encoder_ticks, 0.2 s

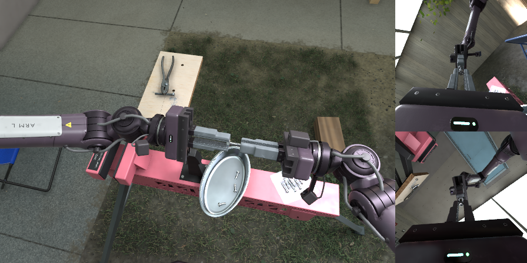R joints -49 103 33 113 21 58 130, 450 -142 369, 0 100 0, -80 0 60, 12. L joints 112 40 -128 113 31 21 -141, 451 -95 368, -1 -100 0, -52 0 -85, 12. Torso joints 717. Camera 191 -131 878, 47 16 -87, 22 -97 -6
1489,3223,2427,3334,2292,2704,3526,12,3326,2500,587,3331,2399,2291,442,12,717

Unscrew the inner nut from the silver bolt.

1529,3245,2370,3333,2335,2698,3210,0,3280,2524,652,3334,2342,2298,750,0,717
